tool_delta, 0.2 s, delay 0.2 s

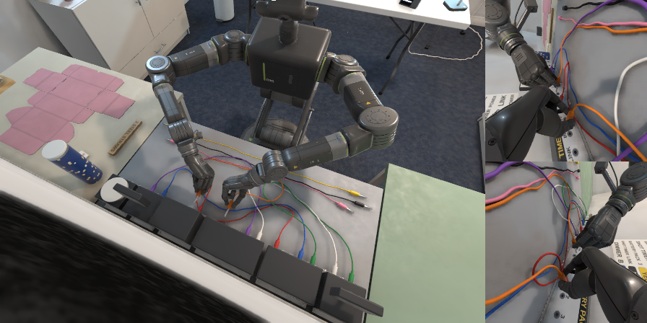R -178 736 296, -27 75 -61, 91 0 -41, 1, tips 15 36 125, 15 60 126, 7 45 65, -10 42 58, -22 41 53. L -66 736 246, -27 74 -61, 91 0 -41, 2, tips 16 -35 125, 16 -59 126, 7 -45 65, -10 -43 57, -22 -42 52. Base. Camera 789, -3 87 49, 100 3 0

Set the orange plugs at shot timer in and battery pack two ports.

R500487517500501500499t501507498i501492498m500500500r500500500l500500500 L500512518501502501498t500494498i501507498m500500500r500500501l500501501 B500500500
